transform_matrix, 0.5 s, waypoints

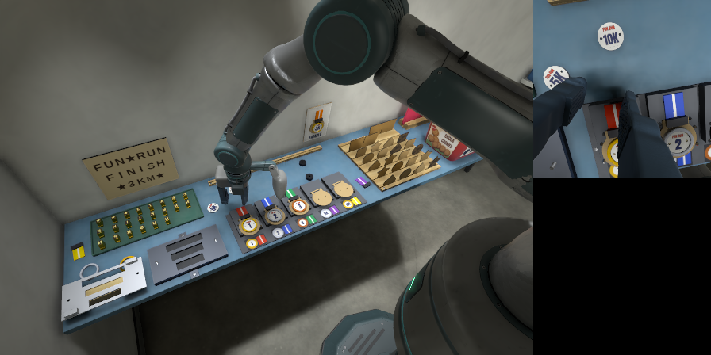R 651 129 50, 11 -11 -99, -68 -73 1, 43. Base. Camera 195 440 733, 51 -46 -73, -67 -74 0
matrix: 0.723 -0.681 0.114 0.651 -0.671 -0.732 -0.115 0.129 0.162 0.006 -0.987 0.050; gripper: 0.043
base: 0.000 0.000 0.000

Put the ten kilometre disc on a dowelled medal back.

matrix: -0.193 -0.981 -0.003 0.707 -0.959 0.188 0.212 0.121 -0.208 0.043 -0.977 0.042
